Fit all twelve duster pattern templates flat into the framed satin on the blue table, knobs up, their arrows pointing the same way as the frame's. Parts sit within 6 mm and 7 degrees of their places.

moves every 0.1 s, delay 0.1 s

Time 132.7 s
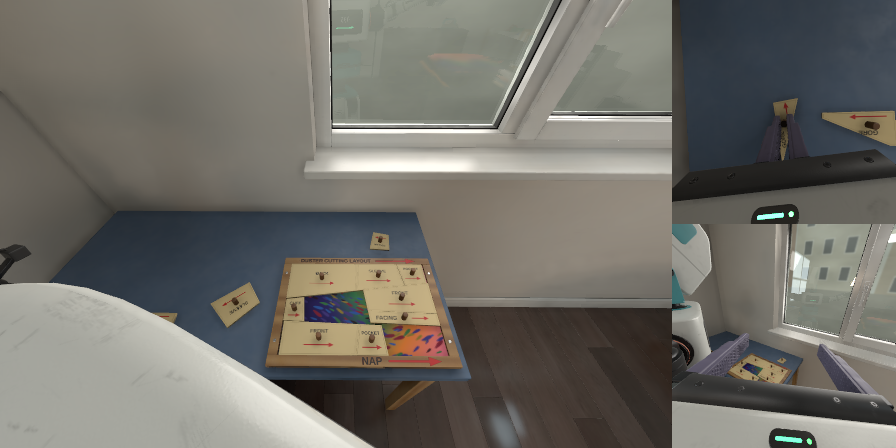C546 R607516226453513587588508546128e584533124 L348643305497597526599500511011e368529232 E526546

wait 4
L500490500
L501480500
L507472502500502500500
L516469505500504500500e505485488
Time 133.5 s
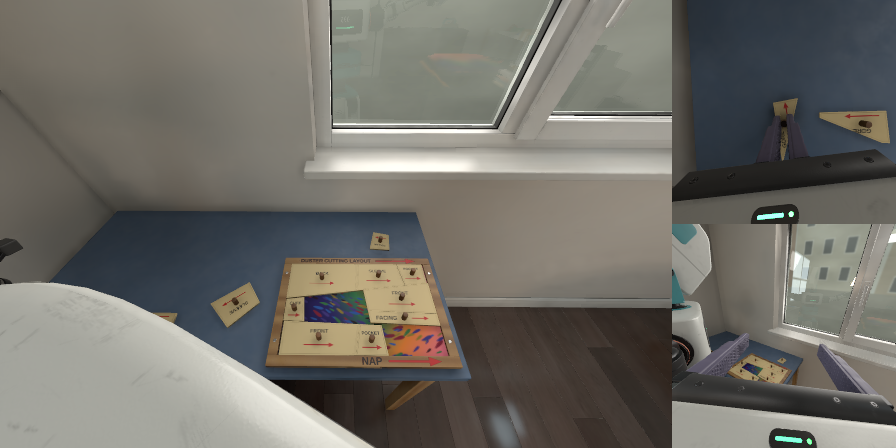C546 R607516226453513587588508546128e584533124 L349635305497597526600500510011e369525230 E526546

L528476508500507500500
L539486512500510500500
L548494514500512500500
L553498514500513499500e498497512
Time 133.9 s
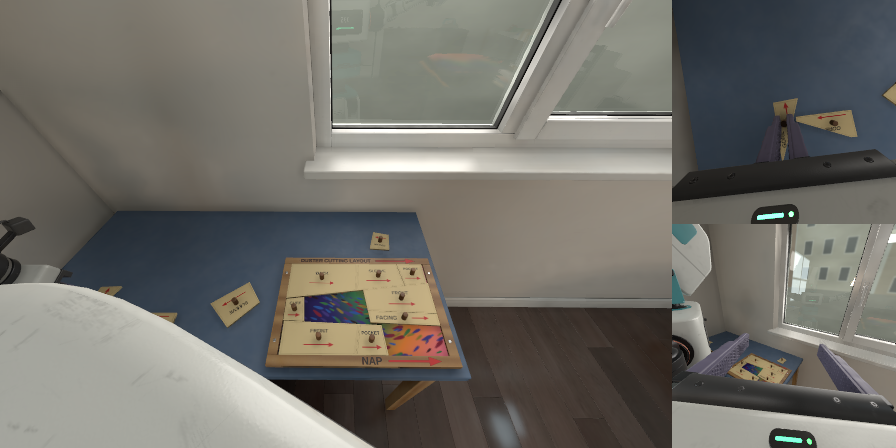C546 R607516226453513587588508546128e584532124 L365628310500597526600501496011e370519231 E526546

L555499513500514499500e497501514
L555498513500514499500e497502518
L555499512500513499500e496504519
L555499510500513500500e496506522
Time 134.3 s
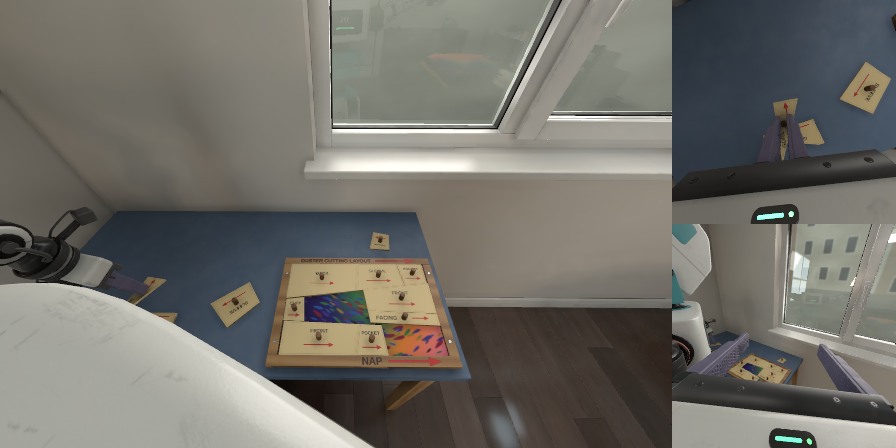C546 R607516226453513587588508546128e584532124 L389627315506597525597500475011e368520238 E526546

L555499508500513500500e497507526
L555499507500514499500e498511528
L556500506500514499500
L556499506500513500500
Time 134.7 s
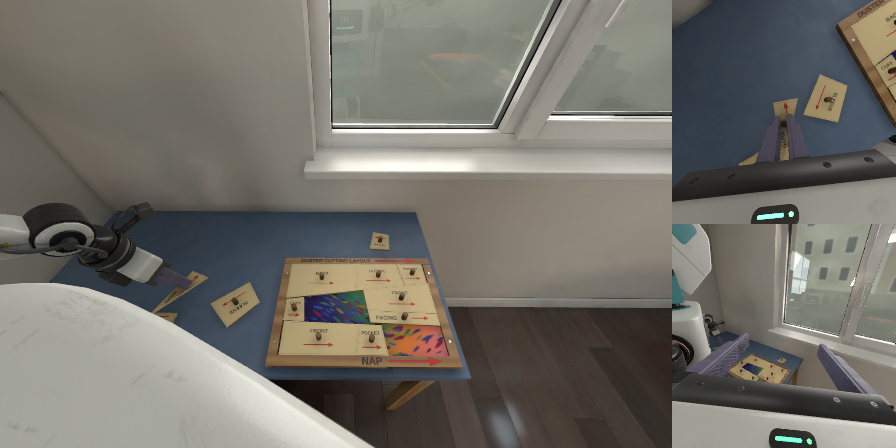C546 R607516226453513587588508546128e584533124 L411627319511597524591500458011e367523247 E526546

L555500504500513500500
L555500502500513499500
L556500501500513499500
L556500500500513500500
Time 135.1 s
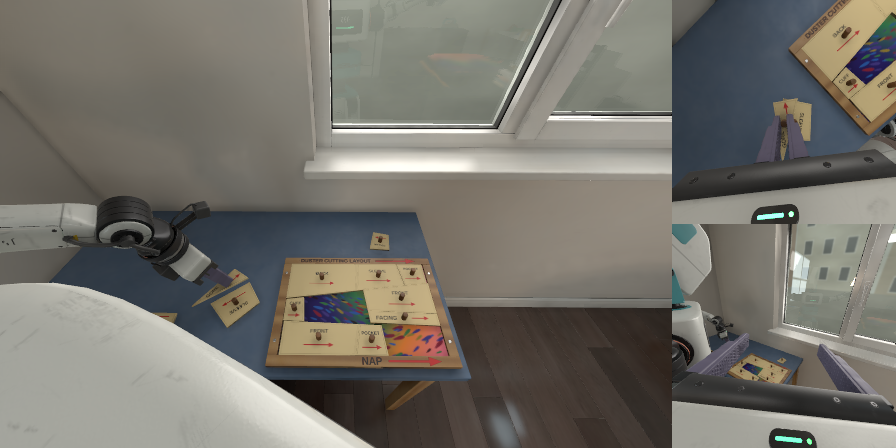C546 R607516226453513587588508546128e584533124 L439627320516597520579500439011e370532270 E526546

L556500499500513500500
L555500497500514499500
L555500496500514499500
L555501494500513499500e535517546
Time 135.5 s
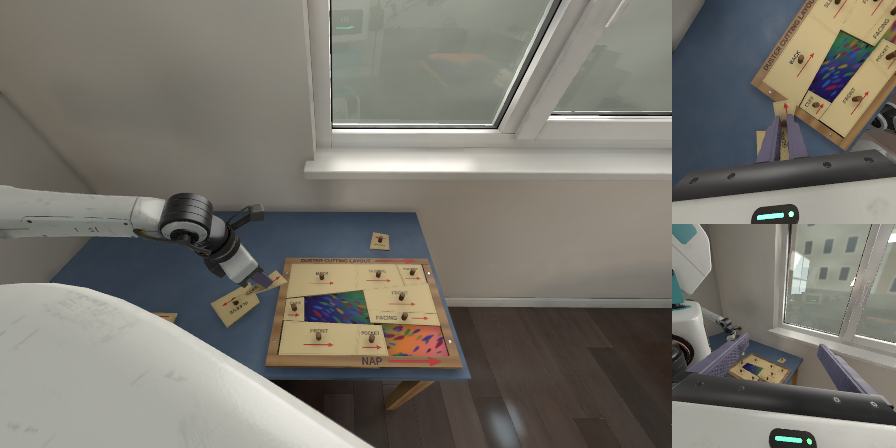C546 R607516226453514587588508546128e584532124 L463627319520597517565500424011e380541291 E526546

L556501493500513499500e540516544
L555500492501513500500
L554501490500513500500
L555501489500513499500
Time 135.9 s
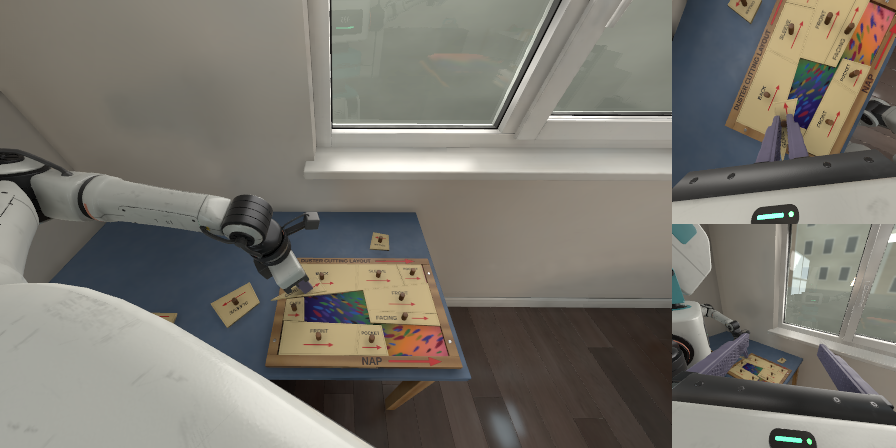C546 R607516226453514587588508546128e584532124 L488627316522597513548500412011e399549309 E526546

L554501487500513499500
L554501486500514499500e553508523
L554501485500514499500
L553501484500513499500
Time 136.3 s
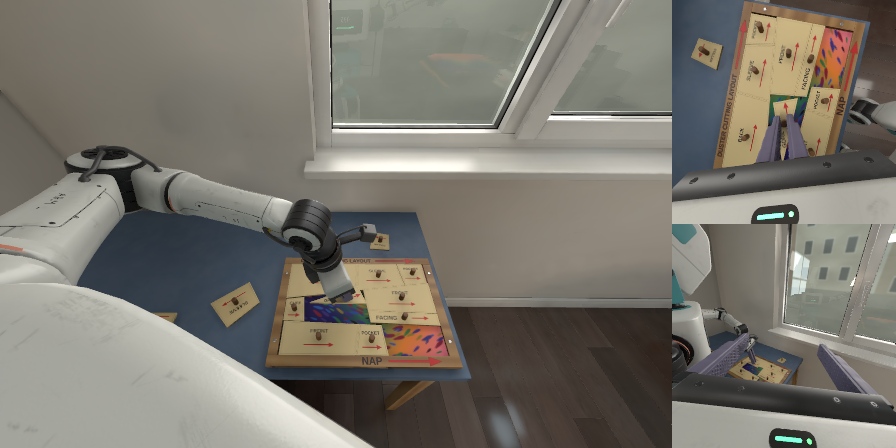C546 R607516226453514587588508546128e584532124 L509628311525597508532500405011e416552318 E526546

L552502482500513499500
L552502481500513500500
L551502480500513500500
L550503481500513499500
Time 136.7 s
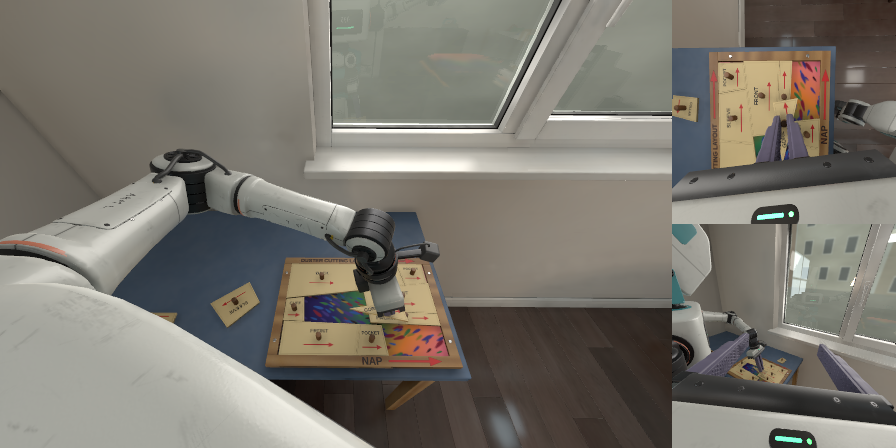C546 R607516226453514587588508546128e584532124 L535629301525597502509500400011e446556322 E526546

L544505483500511499500
L535506487500509499500
L523506492
L513505497500502499500
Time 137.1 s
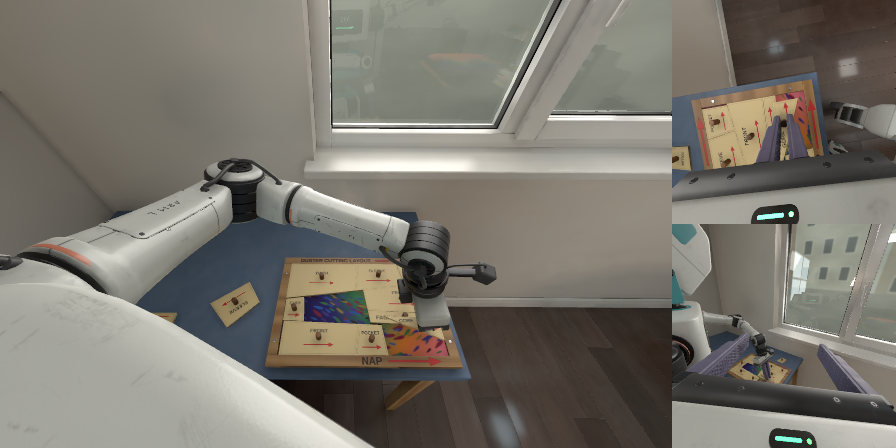C546 R607516226453514587588508546128e584532124 L551631296526597499496500400011e462559319 E526546

L506504499
L503502500
L501501500
hold
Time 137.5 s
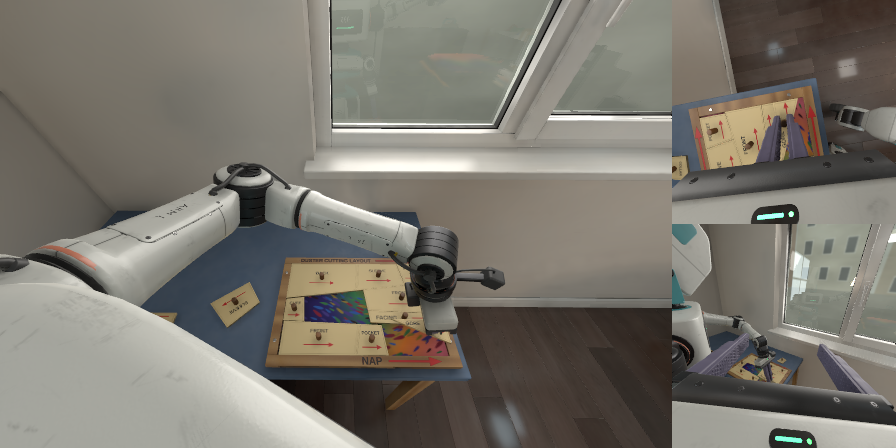C546 R607516226453513587588508546128e584532124 L553632295526596498495500400011e463559319 E526546

hold
L500500500
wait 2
L500505500
L499511499
L499514499
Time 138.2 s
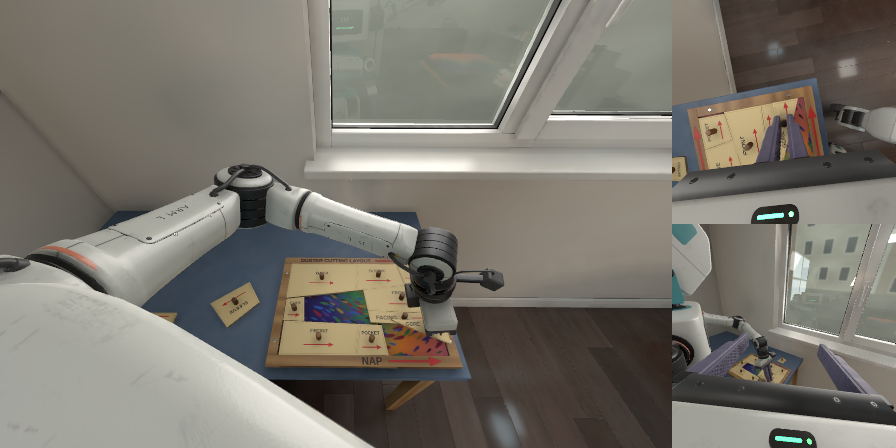C546 R607516226453513587588508546128e584532124 L552635295526596498495500400011e463561318 E526546

L500513500
L500511500
L500509500
L502506501
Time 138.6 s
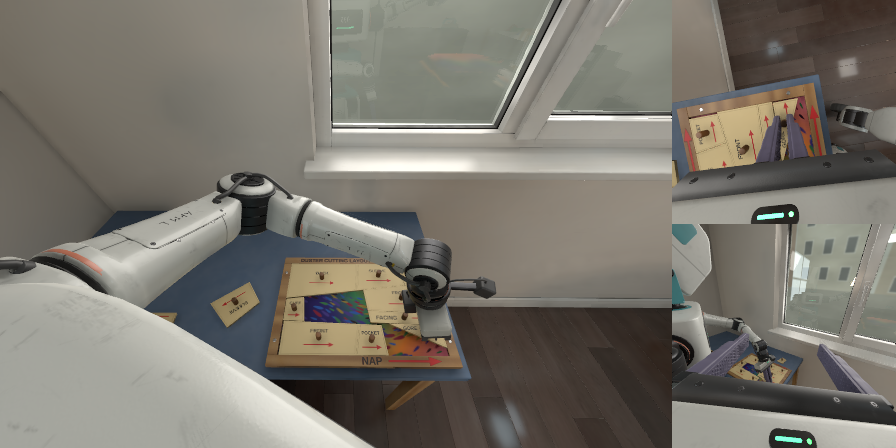C546 R607516226453513587588508546128e584532124 L552640295526596498495500400011e463563317 E526546

L503503501
L503501501
L501500500500500500521
hold
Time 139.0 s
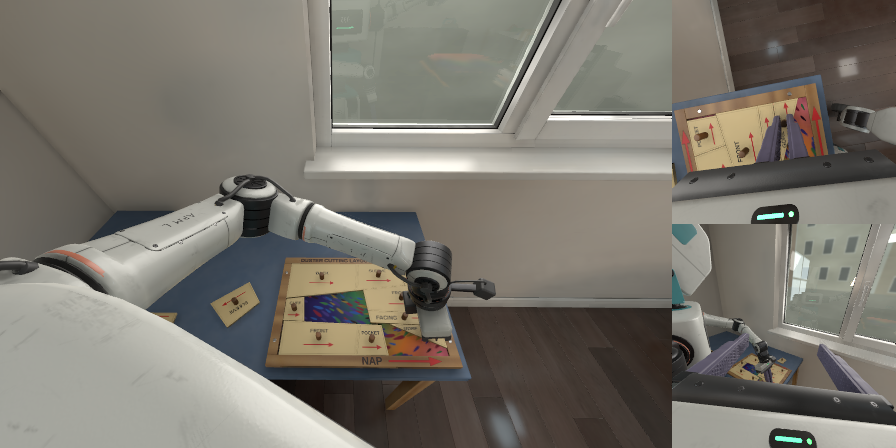C546 R607516226453513587588508546128e584532124 L553641296526597498495500400011e464563317 E526546

hold
hold
hold
hold
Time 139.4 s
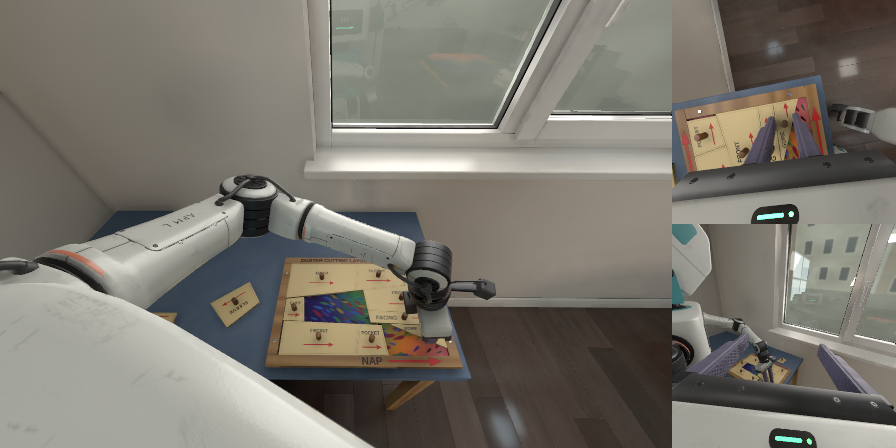C546 R607516226453513587588508546128e584532124 L553641296526596498495500400032e464563317 E526546

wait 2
L500491500e501493502
L500482501500499500500e501487504
L499479504500496500500
L498479507500492500500
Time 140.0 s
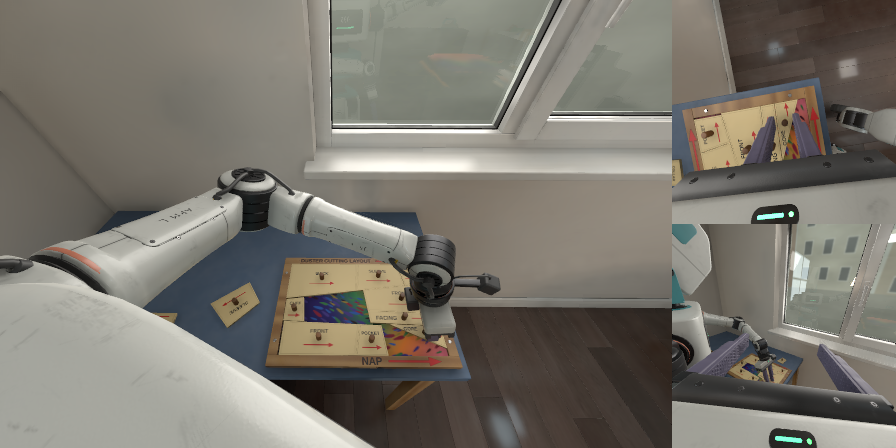C546 R607516226453513587588508546128e584533124 L553635296526596499498500400032e464560318 E526546

L498481510500488500500
L497485514500485500500
L496490518500483499500
L495494521500482499500
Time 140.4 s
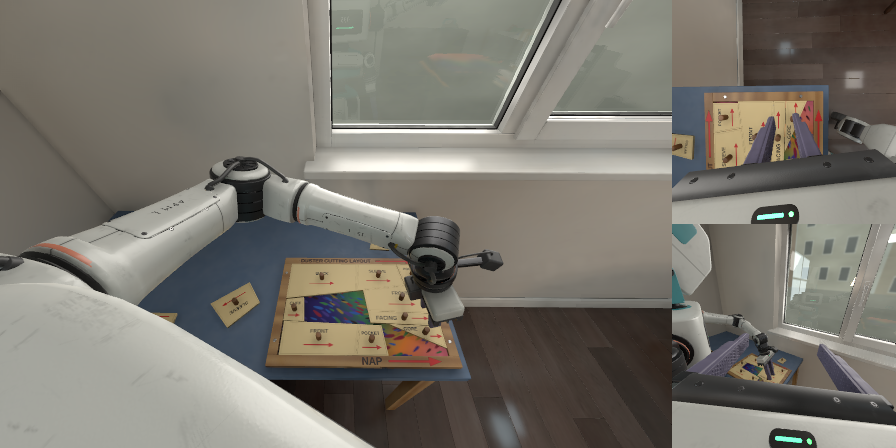C546 R607516226453513587588508546128e584533124 L552628302527596505520500402032e462557320 E526546

L495497522501482500500
L494498523501482500500
L494498523500482499500
L495499523500482499500
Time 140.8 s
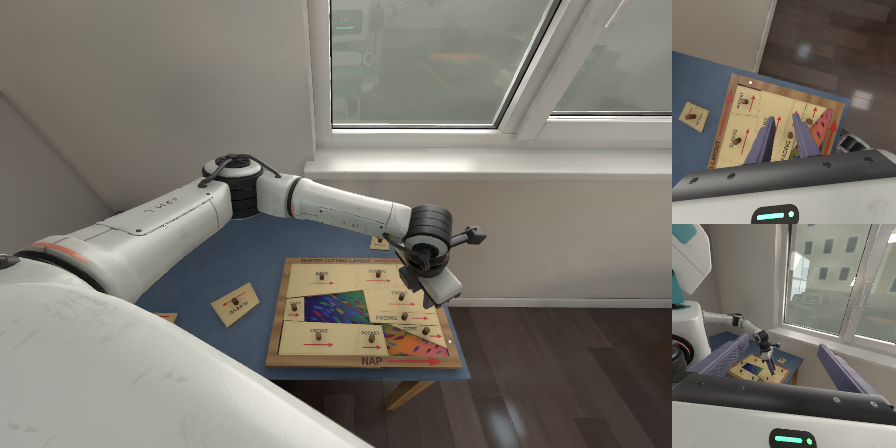C546 R607516226453513587588508546128e584533124 L549627311525596512543500410032e460557320 E526546

L495499522501482500500
L494499522501482500500
L494499522501482499500
L494500523501482499500
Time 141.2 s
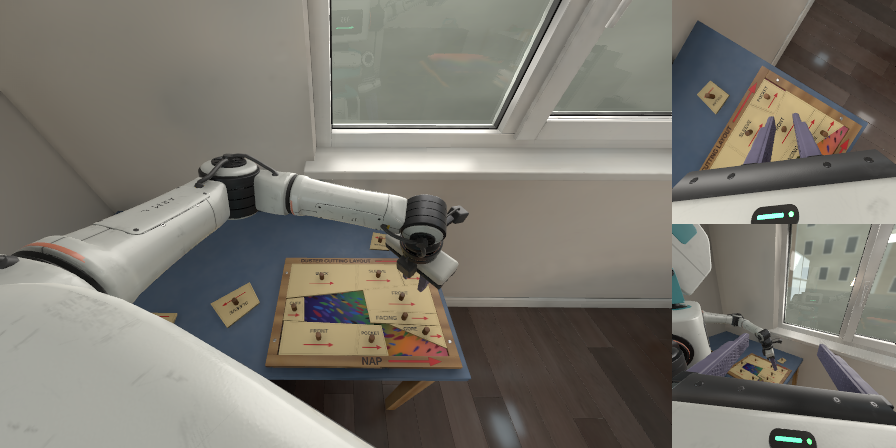C546 R607516226453513587588508546128e584533124 L547626321522596519566500425032e458557321 E526546

L495500523501482500500
L495500522500482500500
L494500522501483500500
L494500522501483500500
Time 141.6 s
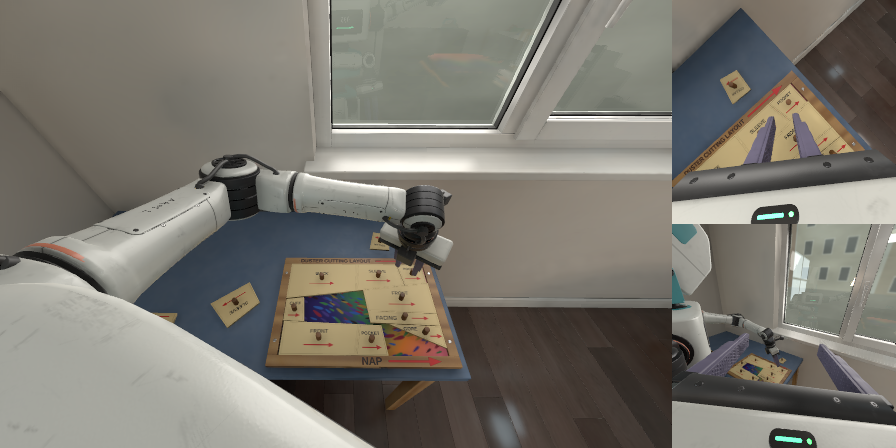C546 R607516226453513587588508546128e584533124 L544626331516595525584500446032e459557320 E526546

L494500522501482500500
L495501522501482499500
L495501521501482500500
L494501522501482500500
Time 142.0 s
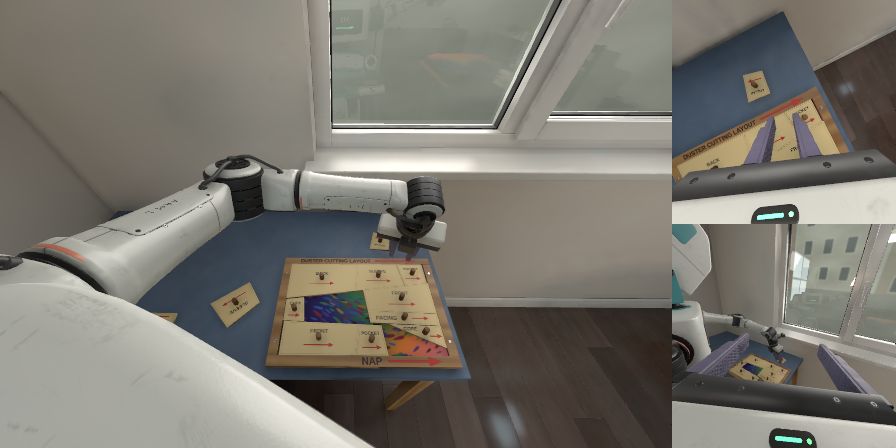C546 R607516226453514587588508546128e584533124 L542627342508595530597500475032e461557320 E526546

L494501522501482500500
L494502522501482500500
L494502521502482500500
L494502521502482500500
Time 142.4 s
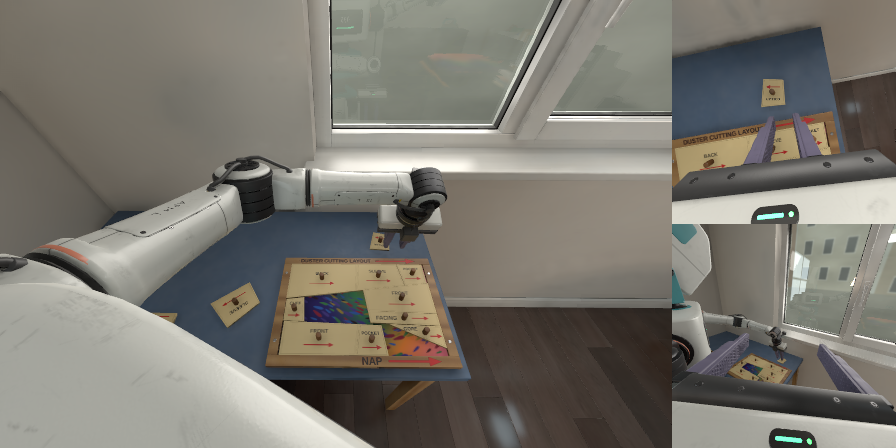C546 R607516226453514587588508546128e584533124 L539627352499595532600500503032e465558319 E526546

L495502521501483500500
L495504522501483500500
L495506521501482500500
L495508519501483500500
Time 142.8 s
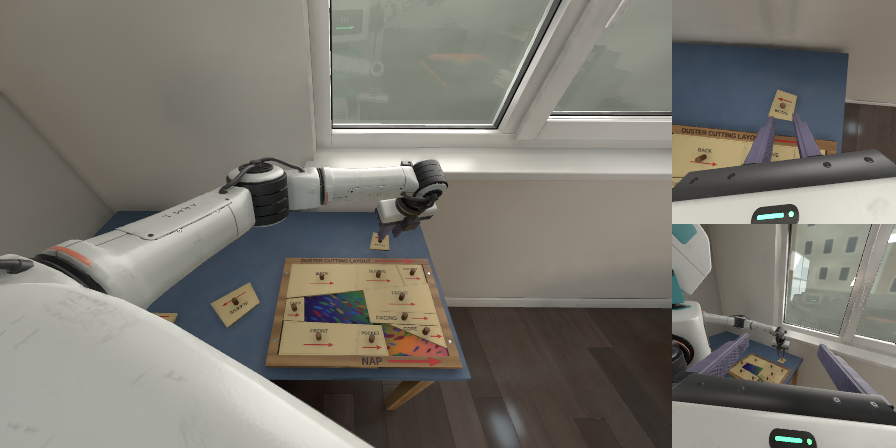C546 R607516226453514587588508546128e584533124 L537629360491594532597500526032e470557317 E526546

L496509516501486500500
L496510512501489500500
L497509509501493500500
L498508507501496500500
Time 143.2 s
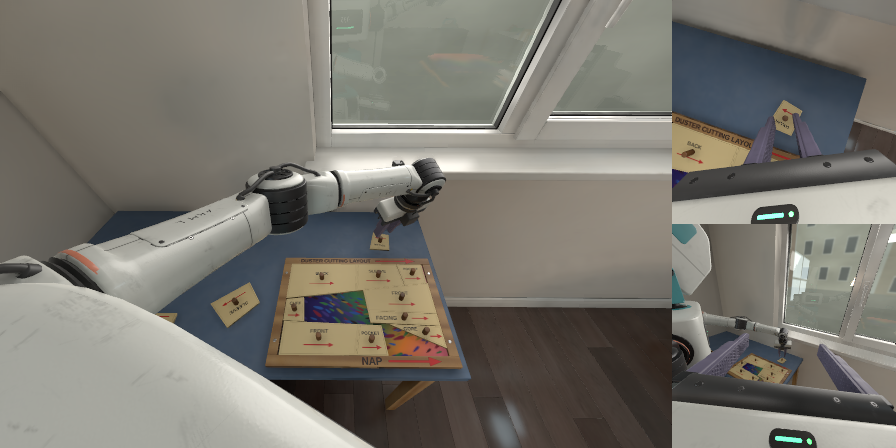C546 R607516226453514587588508546128e584533124 L535633366485594530589500545032e478558313 E526546

L500505504
L500503502
L500501501500500500500
hold
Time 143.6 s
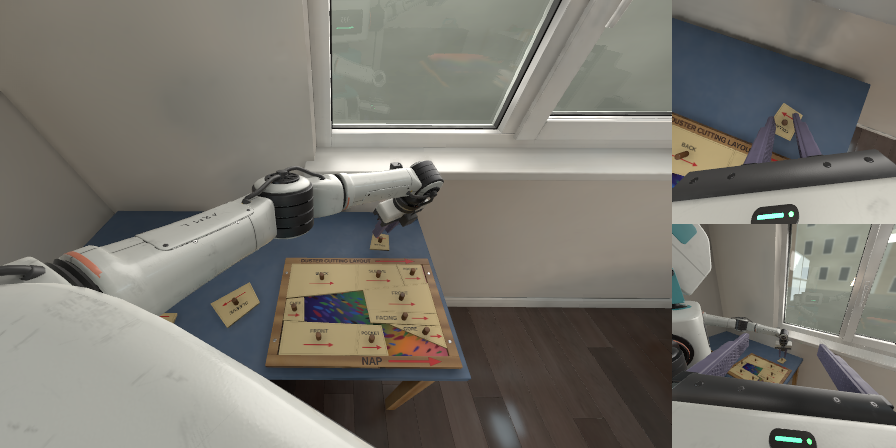C546 R607516226453513587588508546128e584533124 L534635368484594530588500547032e481558312 E526546

hold
hold
hold
L500509500
L501517499
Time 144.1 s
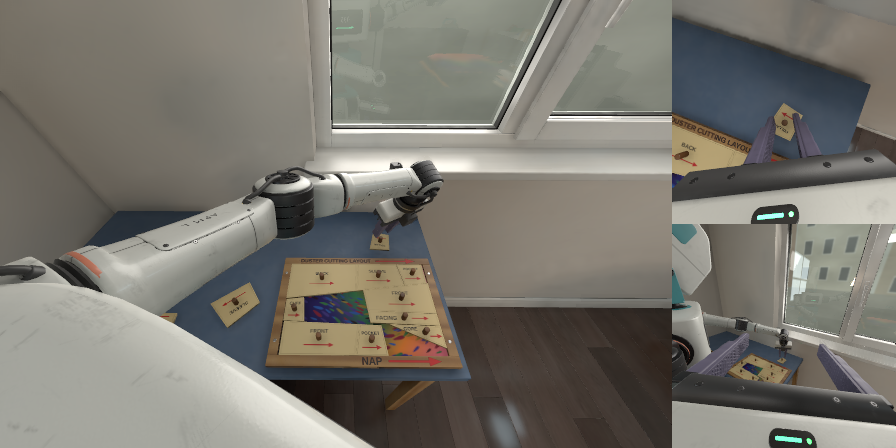C546 R607516226453513587588508546128e584533124 L534636368484594530588500547032e481559311 E526546

L501519499
L500515500
L500508500
hold
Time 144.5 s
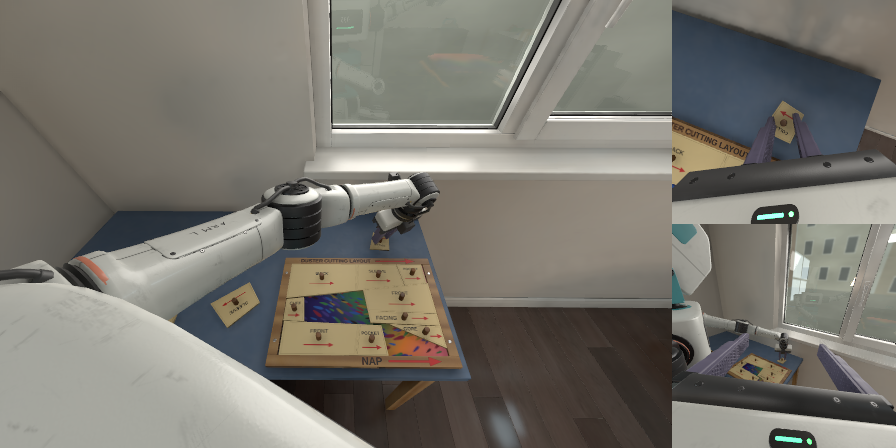C546 R607516226453513587588508546128e584533124 L535643368484594530588500547032e483561309 E526546

hold
L500500500500500500468
hold
hold
hold
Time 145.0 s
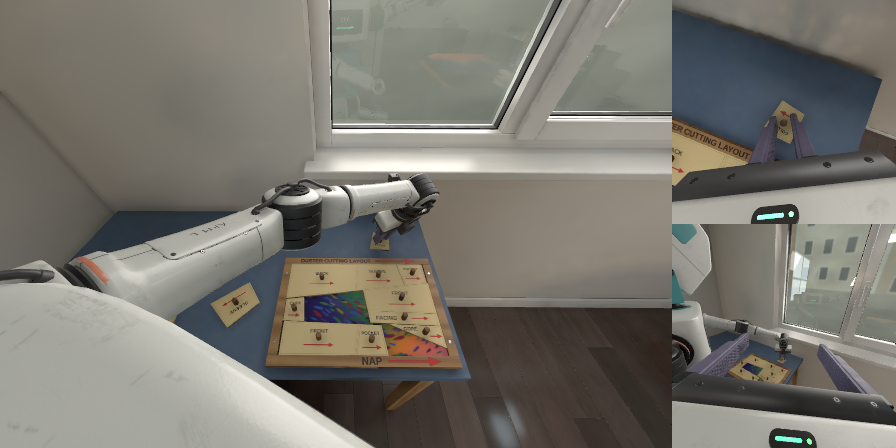C546 R607516226453513587588508546128e584533124 L535643368484594530588500547012e483561309 E526546

hold
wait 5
L500491500
L500482500
L498476499500502500500
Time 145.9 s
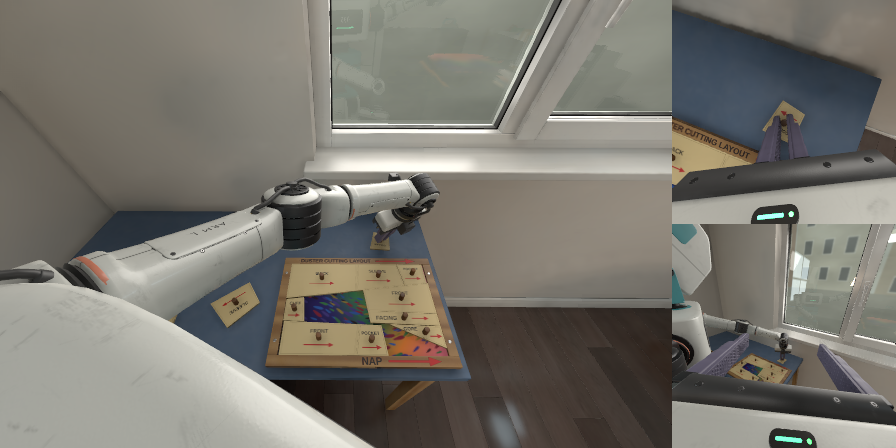C546 R607516226453513587588508546128e584533124 L535640368484594530588500547011e482560310 E526546

L497476497500505500500
L496480495500509500500
L495486493499513500500
L493490492499516501500
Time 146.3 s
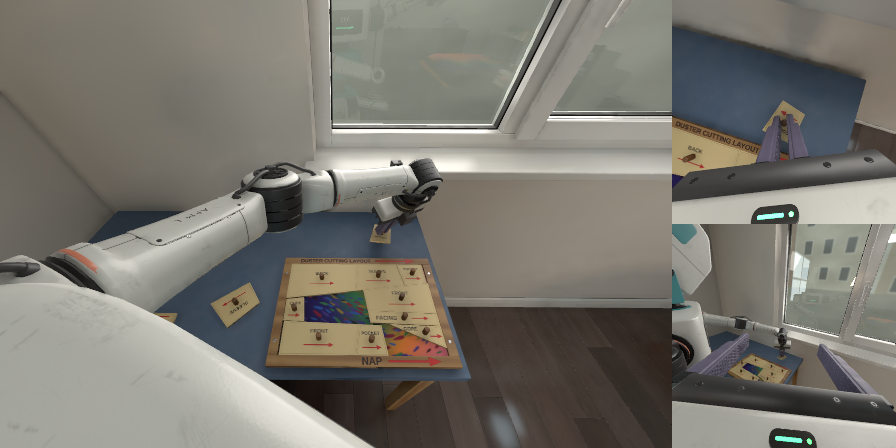C546 R607516226453513587588508546128e584533124 L534631366487594532592499540011e474558315 E526546

L492492491500517501500
L491495489500518500500
L491497488499518500500
L491499488499518500500
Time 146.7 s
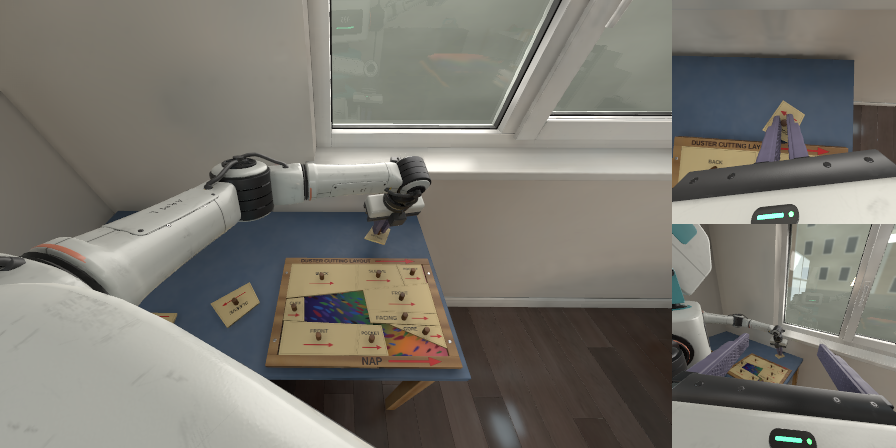C546 R607516226453513587588508546128e584533124 L530628362495594535599500515011e461557320 E526546

L491499488500518500500
L490499488500518500500
L490499489499518500500
L491499489499518500500
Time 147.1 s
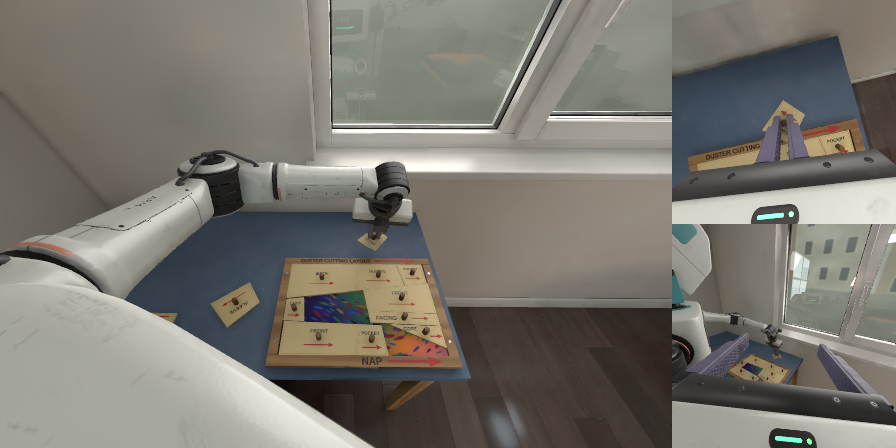C546 R607516226453513587588508546128e584533124 L526627356506594534599500484011e446557322 E526546

L491500488500518500500
L491500487500518500500
L491499487499518500500
L490499488499518501500
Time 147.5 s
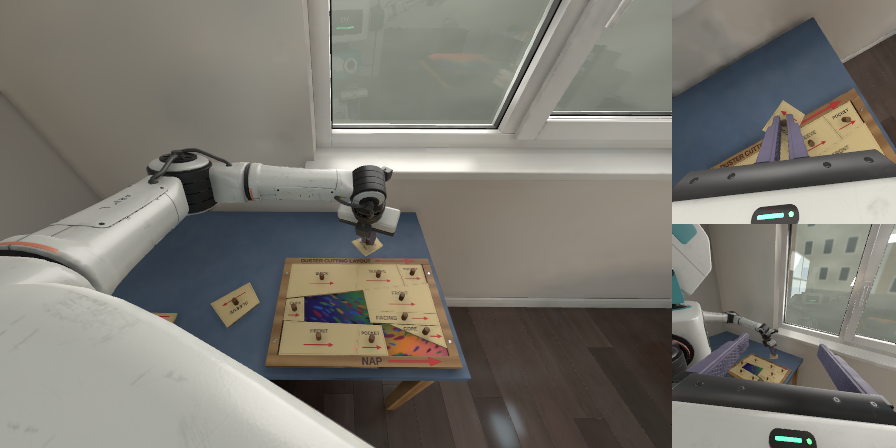C546 R607516226453513587588508546128e584533124 L522627351515594531590500457011e436556322 E526546

L490500488500518501500
L491500488500518500500
L490500488500518500500
L490500488499518500500
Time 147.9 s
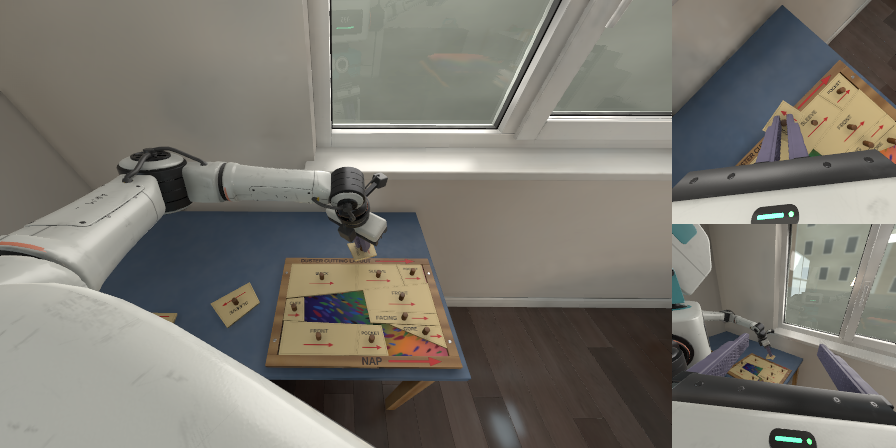C546 R607516226453513587588508546128e584533124 L517626345523594526575500433011e427555321 E526546

L491500488499518500500e482493497
L491500488500518500500
L490500487500519500500
L490500487499519500500
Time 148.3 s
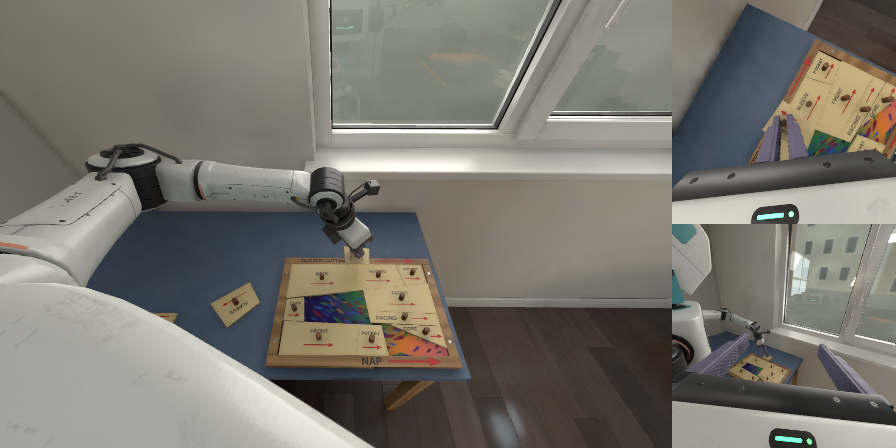C546 R607516226453513587588508546128e584533124 L513626340529594519553500415011e419552319 E526546

L490500488499518500500
L491501488500518500500
L490501487500518500500
L490501487500518500500
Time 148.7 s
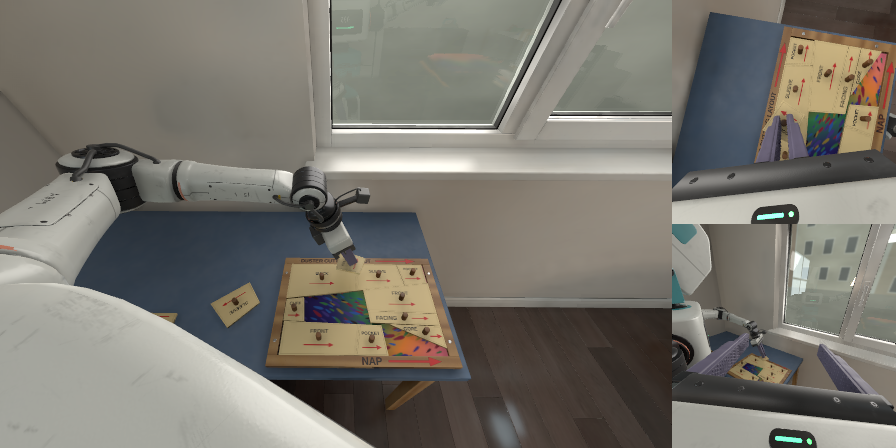C546 R607516226453513587588508546128e584533124 L509627334533594509527500404011e412551317 E526546

L490501488500518500500
L490501488500518500500
L490501487499518500500
L490501487499518501500
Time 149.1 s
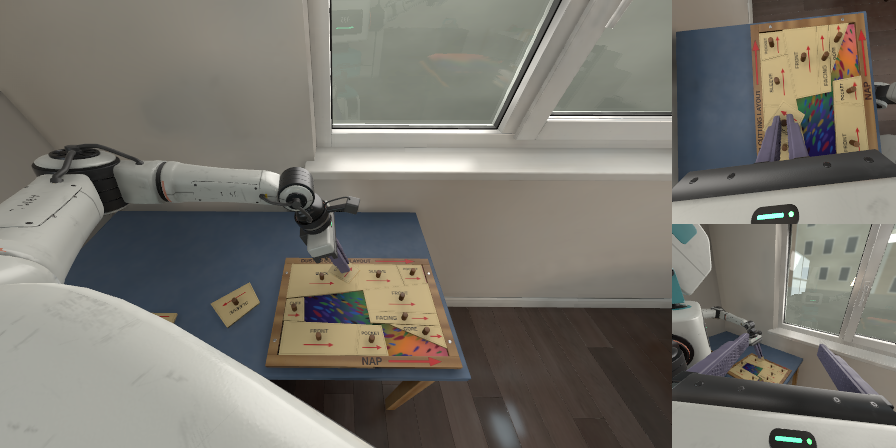C546 R607516226453513587588508546128e584533124 L504627329535594500500500400011e408550315 E526546

L490501487500519500500
L490501488500519500500
L490502488500518500500
L490502488500518500500
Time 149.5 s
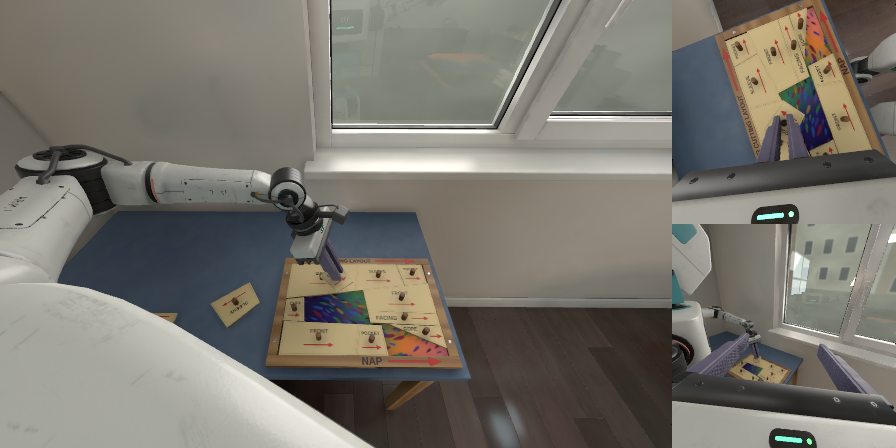C546 R607516226453513587588508546128e584533124 L500627323533594490472500404011e405550313 E526546

L490502487500518500500
L490502487500518500500e499496500
L490503488500519500500
L490503488500518501500
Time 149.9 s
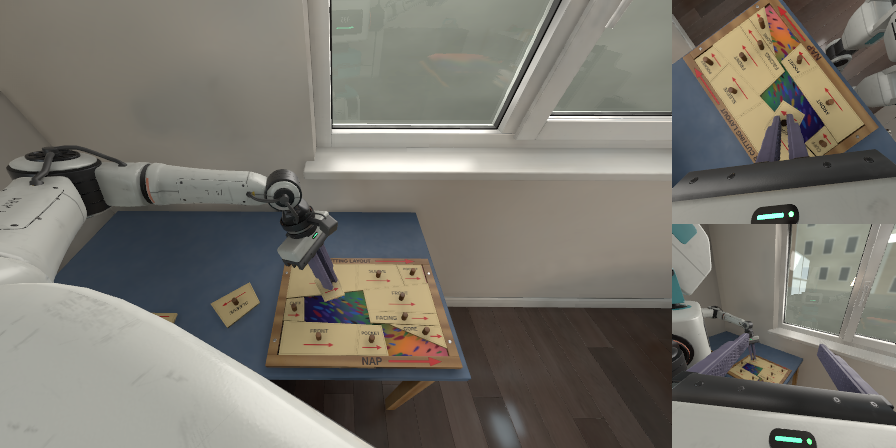C546 R607516226453513587588508546128e584533124 L496628318530594483450500414011e404550313 E526546

L489504488500517501500
L491504489500515500500
L492505491499512500500
L493505493499508500500
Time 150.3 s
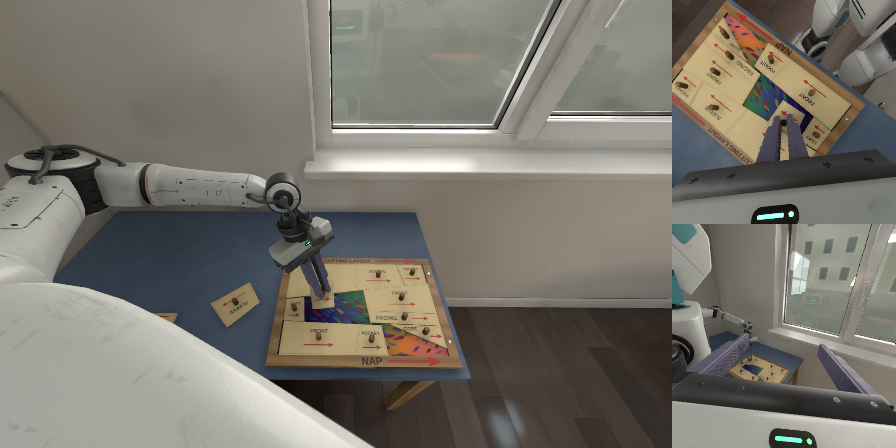C546 R607516226453513587588508546128e584533124 L491630313524594475427500431011e404550313 E526546

L495505494500505500500
L497504496
L498503498
L499501499500500500500
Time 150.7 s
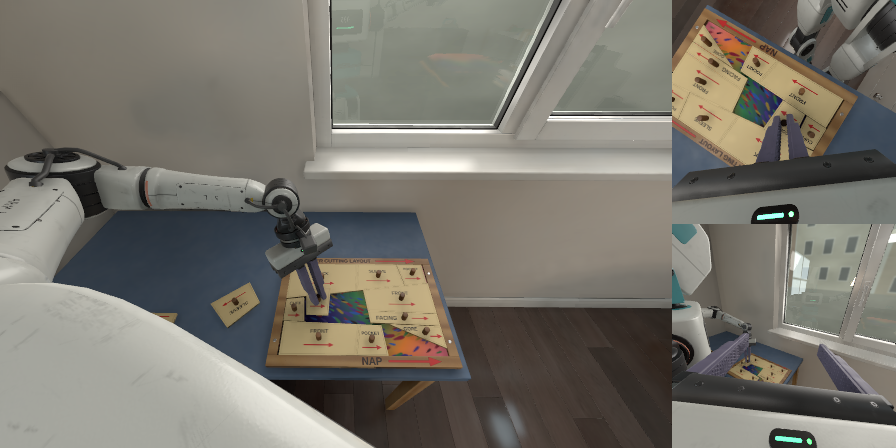C546 R607516226453513587588508546128e584533124 L489632310522594473423500436011e403550312 E526546

hold
hold
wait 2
L500505500
L499511500
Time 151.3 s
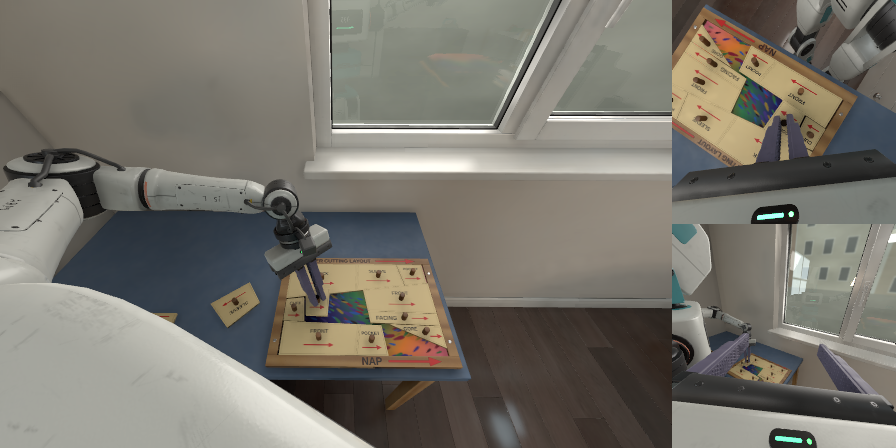C546 R607516226453513587588508546128e584533124 L489633310522594473423500436011e404551312 E526546

L499513499
L500513499
L500511500
L499509500
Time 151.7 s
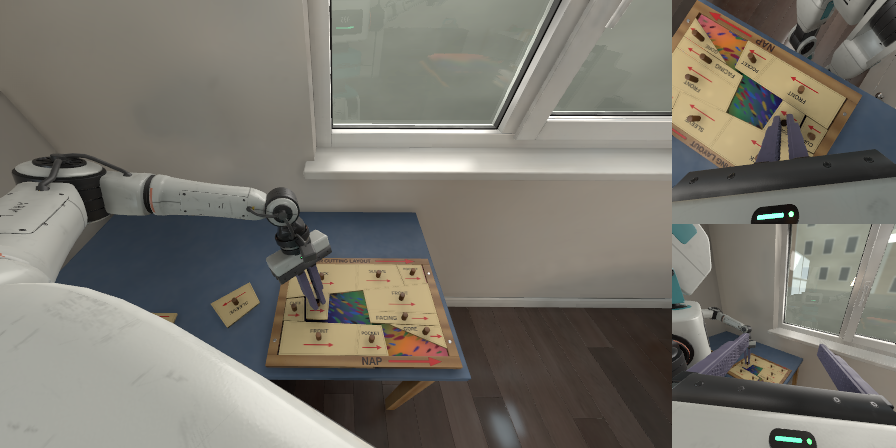C546 R607516226453513587588508546128e584533124 L489638310522594473423500436011e404553312 E526546

L496506500
L494504500
hold
L499500500500500500521
